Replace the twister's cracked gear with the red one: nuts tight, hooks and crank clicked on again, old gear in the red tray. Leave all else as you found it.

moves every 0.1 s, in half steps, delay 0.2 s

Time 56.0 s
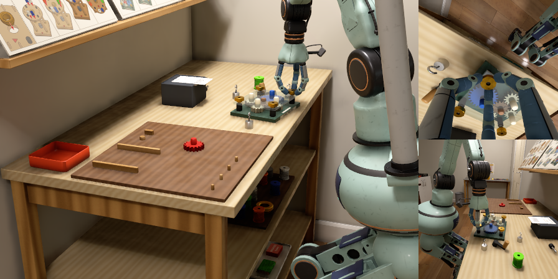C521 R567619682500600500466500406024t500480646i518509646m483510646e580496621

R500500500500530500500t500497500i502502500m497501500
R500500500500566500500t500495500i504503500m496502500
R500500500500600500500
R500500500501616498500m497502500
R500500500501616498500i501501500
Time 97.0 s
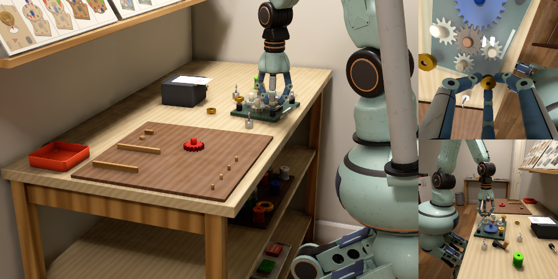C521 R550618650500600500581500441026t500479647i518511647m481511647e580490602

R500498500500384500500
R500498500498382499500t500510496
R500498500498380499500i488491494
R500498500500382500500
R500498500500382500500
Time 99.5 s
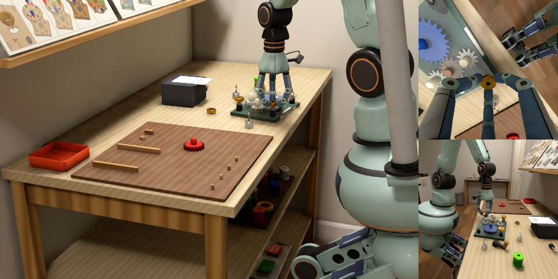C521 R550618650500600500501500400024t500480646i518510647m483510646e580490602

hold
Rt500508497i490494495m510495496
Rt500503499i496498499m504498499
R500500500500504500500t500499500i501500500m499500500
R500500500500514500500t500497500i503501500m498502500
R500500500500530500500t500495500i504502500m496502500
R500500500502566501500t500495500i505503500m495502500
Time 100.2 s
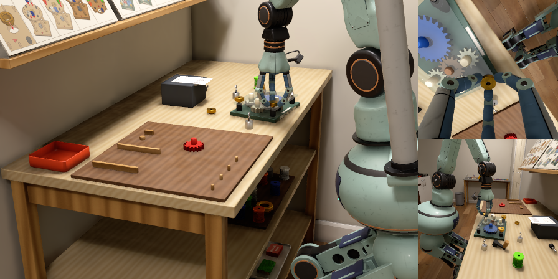C521 R550618650500600500500500400027t500479647i519511647m481511647e580490602

R500500500502600501500t500497500i503502500m497501500
R500500500500614500500
R500500500500616500500
R500500500500618500500
R500500500500618500500
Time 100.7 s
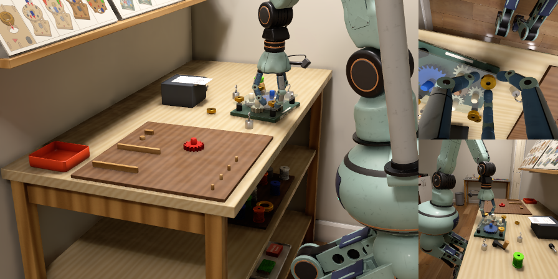C521 R550618650500600500428500430037t500474647i523513647m477513647e580490602

R500500500500616500500
R500500500500616500500
R500500500500616500500
R500500500500616500500
R500500500500616500500
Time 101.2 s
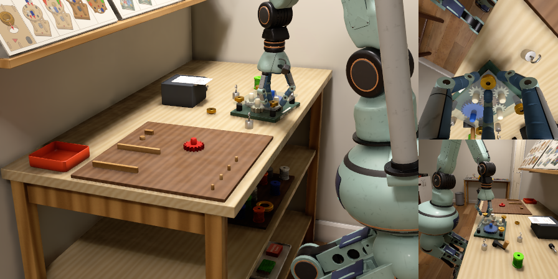C521 R550618650500600500406500535037t500474647i523513647m477513647e580490602

R500500500502616501500
R500500500502618501500
R500500500500616500500
R499500502500618500500
R499500502500616500500
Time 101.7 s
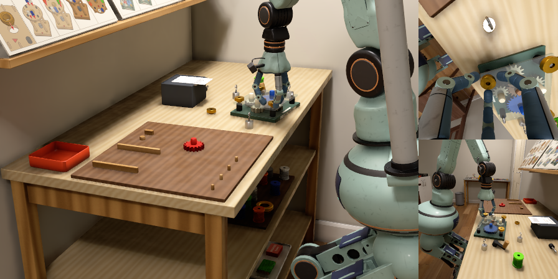C521 R550618650500600500490500600037t500474647i523513647m477513647e580490602

R500500500502616501500
R501500498502618501500
R501500498500616500500
R500500500500616500500
R499500502500616500500
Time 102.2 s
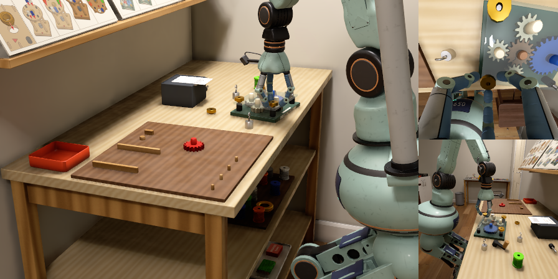C521 R550618650500600500585500552037t500474647i523513647m477513647e580490602

R500500500500616500500
R500500500501618498500
R500500500503608499500
R500500500502568501500
R500500500500522500500
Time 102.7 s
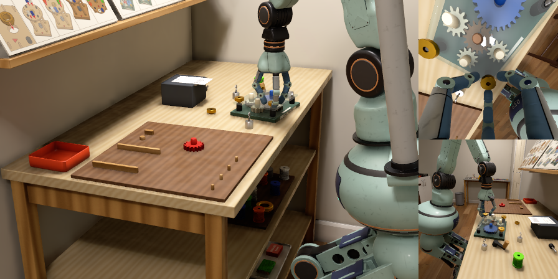C521 R550618650500600500585500447037t500474647i523513647m477513647e580490602

hold
hold
Rt500505500i495497500m505497500
R500500500500498500500
R500500500500496500500t500505500i494497500m505497500
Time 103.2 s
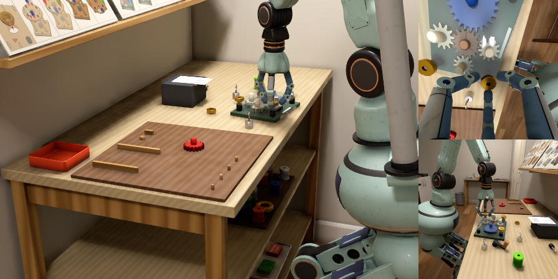C521 R550618650500600500573500431036t500474647i523513647m477513647e580490602

R500500500500494500500t500505500i494497500m501500500
R500500500500488500500t500505500i499500499m501500499
R500500500500472500500t500504498i494497497m507496497
R500500500500436500500t500506496i490494494m512493494
R501500498500402500500t500507496i489492494m513493494
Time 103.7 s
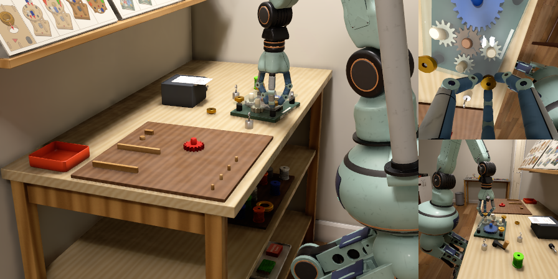C521 R550618651500600500578500438027t500480647i519511648m480511647e580490602

R500500500498386499500m514494495
R500498500498384499500t500509496i488493494m515495494
R500498500500382500500t500510496i486493494m516494493
R500498500499382502500t500511495i486492493
R500498500498382499500
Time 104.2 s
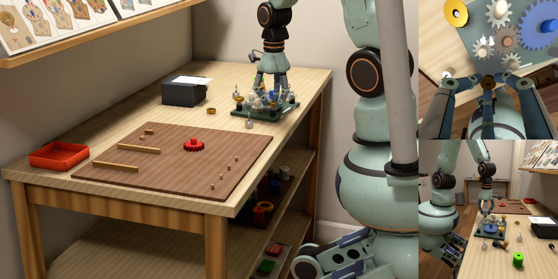C521 R550618650501600500596499528025t500480646i518510646m481509647e580490602

R500500500500384500500m516493492
R500498500500382500500i486493493
R502498501500382500500
R501498503498382499500
R499498502498384499500
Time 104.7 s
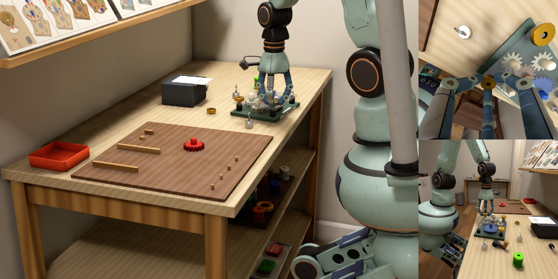C521 R550618650500600501516499599025t500480646i518509646m481509647e580490602

R499498502498382499500
R499498502500384500500
R499498502500382500500
R499498502500384500500m516495493
R499498502498384499500
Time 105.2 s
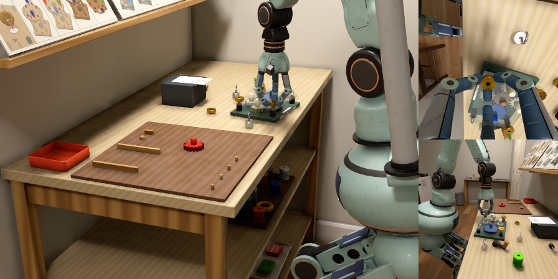C521 R550618650500600500418500557025t500480646i518509646m482509647e580490602

R499498502498384499500
R499498502500382500500
R499498502500384500500
R497498501500384500500
R497498501500382500500
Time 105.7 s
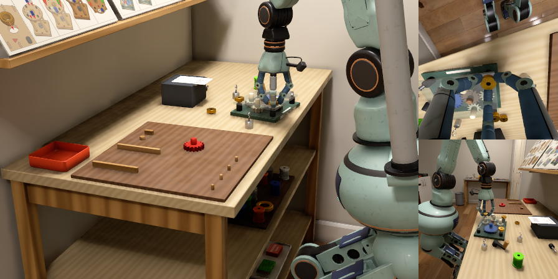C521 R550618650500600500413500452025t500480646i518509647m482510647e580490602

R500498500500380500500
R500498500500390500500i484494493m515493493
R498498499500432500500
R500498500500476500500
hold
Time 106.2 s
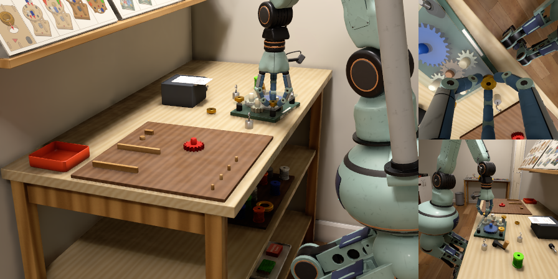C521 R550618650500600500498500400025t500480646i518509647m482510647e580490602

Rt500508497i486494494m514495494
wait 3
R498498499
hold
hold
R500498500500502500500t500505498i492497497m507497497
R500498500500504500500t500500499i499500500m500499500
R500498500500514500500t500498500i502501500m498501500
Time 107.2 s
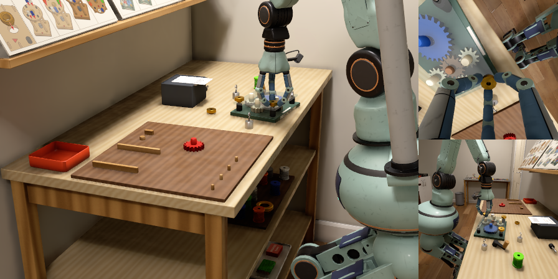C521 R550618650500600500502500400025t500480646i518510647m482510647e580490602

R498498499500530500500t500496500i504502500m497502500
R500500500500566500500t500495500i504503499m496503499
R501500498500598500500
R501500498500614500500
R500500500500618500500
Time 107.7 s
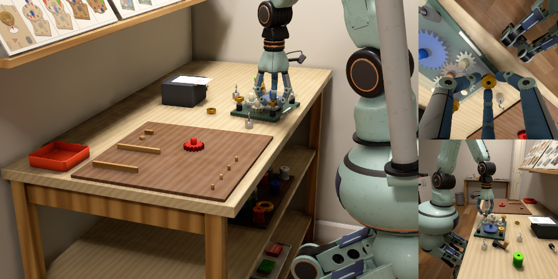C521 R550617650500600500474500403033t500476646i522512647m479512647e581490602

R500500500500616500500i499500500
R500500500500616500500i499500500
R500500500500616500500
R500500500500618500500
R500500500500618500500
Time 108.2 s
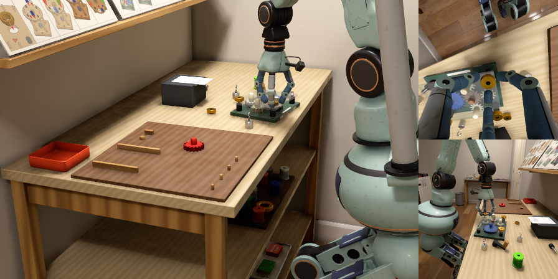C521 R550617650500600500402500479037t500474646i523513646m477513646e581490602

R500500500500618500500
R500500500500618500500
R500500500502618501500
R500500500502616501500
R500500500500618500500
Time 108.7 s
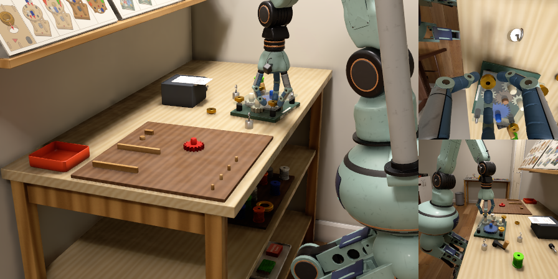C521 R550617650500600500439500579037t500474646i523513646m477513646e581490602

R500500500500616500500
R500500500500618500500
R500500500500614500500
R500500500500614500500
R500500500502618501500
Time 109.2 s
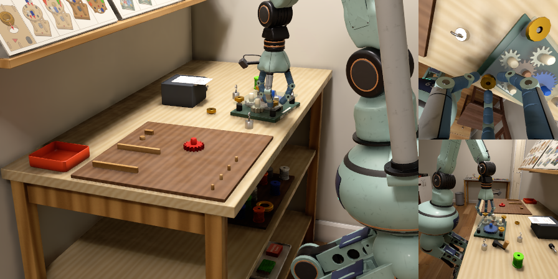C521 R550617650500600500545500589037t500474646i523513646m477513646e581490602

R500500500503618499500
R500500500500618500500
R500500500500618500500
R500500500500616500500
R500500500500608500500
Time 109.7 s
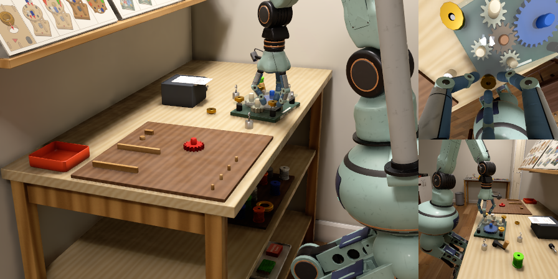C521 R550618650500600500600500499037t500474646i523513646m477513646e581490602

R500500500500566500500
R500500500501522498500
hold
hold
hold
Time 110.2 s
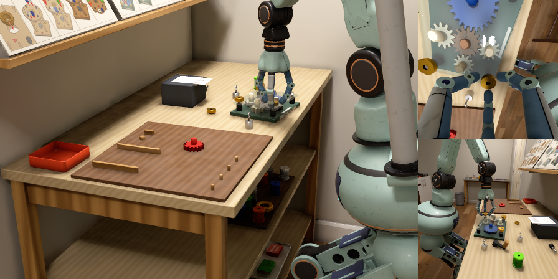C521 R550618650500600500573500431037t500474646i523513646m477513646e580490602

hold
hold
R500502500
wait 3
R500500500500498500500t500504500i496497500m504498500
hold
